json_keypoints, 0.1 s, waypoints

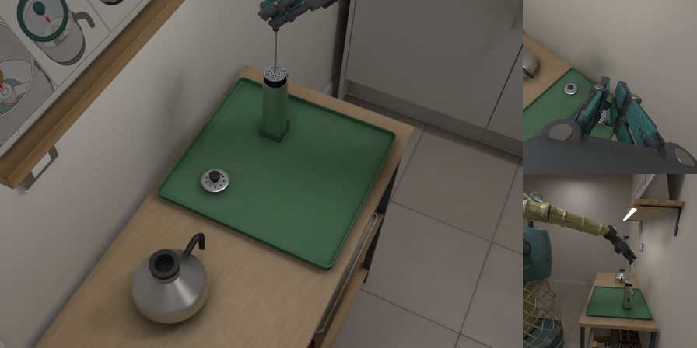R 965 -174 379, 63 36 -69, 50 -87 0, 13. Camera 382 655 1223, 35 -47 -81, -81 -59 -1
{"arm": {"points": [889.5, -217.3, 462.1, 956.5, -159.8, 379.2, 972.7, -188.0, 379.1]}}

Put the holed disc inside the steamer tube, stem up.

{"arm": {"points": [890.5, -218.9, 456.5, 960.5, -166.5, 373.7, 970.5, -183.8, 373.7]}}
